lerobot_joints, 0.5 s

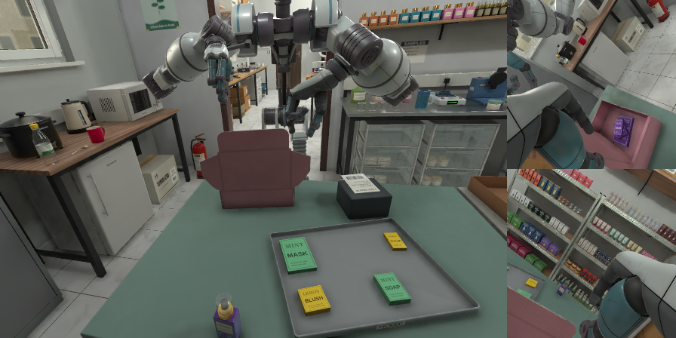R joints 64 50 -46 124 28 -78 54, 708 -182 361, 36 3 -93, 93 6 36, 16, tips 21 33 153, 23 83 155, 9 54 93. L joints 64 30 -41 93 89 -85 -76, 697 43 252, 27 -19 -94, 44 90 -6, 20, tips 21 -30 154, 23 -86 155, 9 -55 93. Torso joints 541. Base. Camera 1409 -10 479, -89 -12 -45, -10 99 -7
{"right_j1.pos": 63.7, "right_j2.pos": 49.9, "right_j3.pos": -46.0, "right_j4.pos": 124.2, "right_j5.pos": 27.7, "right_j6.pos": -77.5, "right_j7.pos": 53.6, "right_grip.pos": 13, "right_thumb_x.pos": 21.3, "right_thumb_y.pos": 32.6, "right_thumb_z.pos": 152.9, "right_index_x.pos": 22.7, "right_index_y.pos": 83.3, "right_index_z.pos": 154.9, "right_middle_x.pos": 8.8, "right_middle_y.pos": 54.2, "right_middle_z.pos": 92.9, "left_j1.pos": 63.8, "left_j2.pos": 29.7, "left_j3.pos": -41.2, "left_j4.pos": 92.7, "left_j5.pos": 88.8, "left_j6.pos": -84.8, "left_j7.pos": -75.6, "left_grip.pos": 17, "left_thumb_x.pos": 21.0, "left_thumb_y.pos": -29.6, "left_thumb_z.pos": 153.5, "left_index_x.pos": 22.6, "left_index_y.pos": -86.0, "left_index_z.pos": 154.8, "left_middle_x.pos": 8.7, "left_middle_y.pos": -54.6, "left_middle_z.pos": 93.0, "t1.pos": 540.7, "forward.pos": 0.0, "left.pos": 0.0, "turn_left.pos": 0.0}

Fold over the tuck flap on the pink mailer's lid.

{"right_j1.pos": 64.4, "right_j2.pos": 39.3, "right_j3.pos": -52.1, "right_j4.pos": 117.5, "right_j5.pos": 18.8, "right_j6.pos": -78.4, "right_j7.pos": 54.8, "right_grip.pos": 13, "right_thumb_x.pos": 21.4, "right_thumb_y.pos": 32.6, "right_thumb_z.pos": 152.9, "right_index_x.pos": 22.3, "right_index_y.pos": 83.6, "right_index_z.pos": 154.9, "right_middle_x.pos": 8.6, "right_middle_y.pos": 54.6, "right_middle_z.pos": 92.7, "left_j1.pos": 64.8, "left_j2.pos": 30.1, "left_j3.pos": -41.2, "left_j4.pos": 86.8, "left_j5.pos": 93.6, "left_j6.pos": -91.1, "left_j7.pos": -97.5, "left_grip.pos": 17, "left_thumb_x.pos": 21.5, "left_thumb_y.pos": -30.6, "left_thumb_z.pos": 152.9, "left_index_x.pos": 21.9, "left_index_y.pos": -86.6, "left_index_z.pos": 155.2, "left_middle_x.pos": 8.7, "left_middle_y.pos": -54.6, "left_middle_z.pos": 93.1, "t1.pos": 540.8, "forward.pos": 0.0, "left.pos": 0.0, "turn_left.pos": 0.0}
